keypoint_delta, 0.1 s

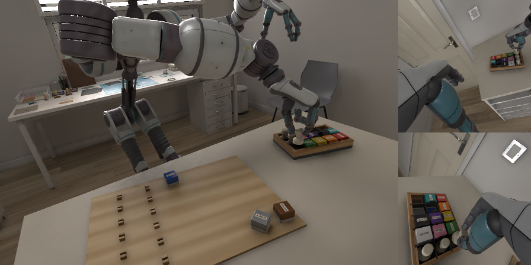R 278 334 629, 3 100 -2, 84 -4 -54, 6, tips 22 39 154, 24 76 155, 9 55 81. L 332 102 1063, 0 100 0, -70 0 71, 119, tips 22 14 152, 30 -130 154, 6 -130 154. Camera 425, -4 44 89, 100 10 0

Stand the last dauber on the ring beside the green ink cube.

R501504498503500499492500505t501507499i501493498m500500500 L500500499
